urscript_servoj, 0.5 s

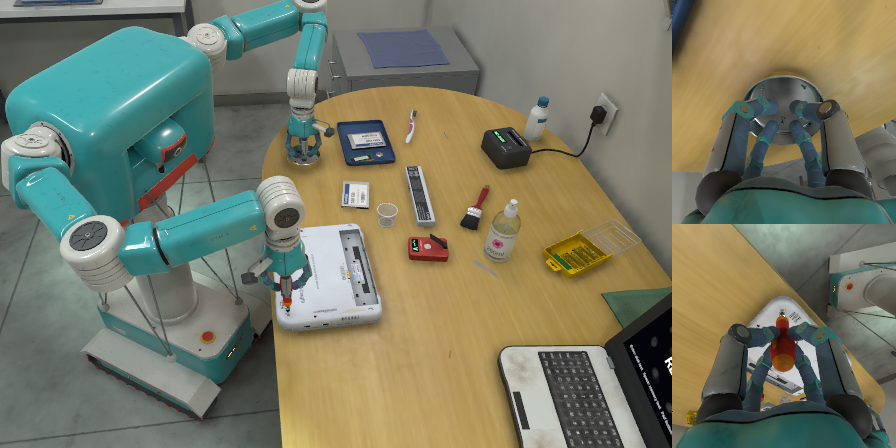R joints 89 46 -61 74 91 -99 -77, 567 -205 875, -1 3 -100, -56 83 3, 17, tips 0 -15 121, 14 0 122, 0 14 122, -16 0 122. L joints 74 83 -74 138 -93 78 17, 332 292 775, 0 0 -100, 58 -82 0, 22, tips 0 17 123, 18 0 123, 0 -18 123, -18 0 123. Torso joints 293. Base. Camera 921 -764 1674, -30 65 -69, 90 44 3
servoj([1.5452, 0.8026, -1.0726, 1.2983, 1.5817, -1.7326, -1.3520]) # right
rq_move(222) # right
set_thumb([0.000, -0.015, 0.121]) # right
set_index([0.014, 0.000, 0.122]) # right
set_middle([0.000, 0.014, 0.122]) # right
set_ring([-0.016, 0.000, 0.122]) # right
servoj([1.2949, 1.4500, -1.2948, 2.4025, -1.6286, 1.3527, 0.2922]) # left
rq_move(211) # left
set_thumb([0.000, 0.017, 0.123]) # left
set_index([0.018, 0.000, 0.123]) # left
set_middle([0.000, -0.018, 0.123]) # left
set_ring([-0.018, 0.000, 0.123]) # left
set_torso([0.293])
set_base([0.000, 0.000, 0.0000])

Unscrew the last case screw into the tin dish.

servoj([1.5697, 0.7943, -1.0935, 1.2704, 1.5901, -1.7484, -2.5401]) # right
rq_move(251) # right
set_thumb([0.000, 0.014, 0.098]) # right
set_index([-0.025, 0.007, 0.086]) # right
set_middle([0.005, -0.025, 0.085]) # right
set_ring([0.023, 0.008, 0.087]) # right
servoj([1.3095, 1.4588, -1.2838, 2.4088, -1.6095, 1.3619, 0.2921]) # left
set_torso([0.287])
set_base([0.000, 0.000, -0.0001])
